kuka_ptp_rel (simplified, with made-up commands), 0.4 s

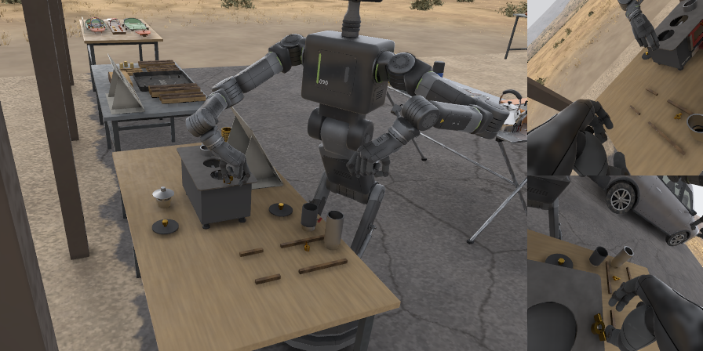R joints 64 18 -61 53 96 -90 -91, 510 -88 207, 0 0 -100, -50 87 0, 28, tips 11 28 123, 23 71 126, 6 71 125, -10 41 66, -21 39 59. L joints 48 72 -40 103 93 -67 -22, 449 340 341, 0 -1 -100, -70 71 0, 24, tips 17 -20 107, 16 -73 108, 6 -43 75, -10 -40 66, -22 -39 60. Torso joints 382. Base. Camera 1483 755 883, -72 -53 -45, -61 79 4

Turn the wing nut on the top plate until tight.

R: PTP_REL {A1 -1.33, A2 3.15, A3 0.24, A4 4.89, A5 0.45, A6 0.10, A7 1.50}
R: GRIP(39.6)
R: SET_thumb({thumb_x 2.5, thumb_y -4.9, thumb_z 0.6})
L: PTP_REL {A1 -0.07, A2 0.16, A3 0.06, A4 0.14, A5 0.10, A6 0.07, A7 0.01}
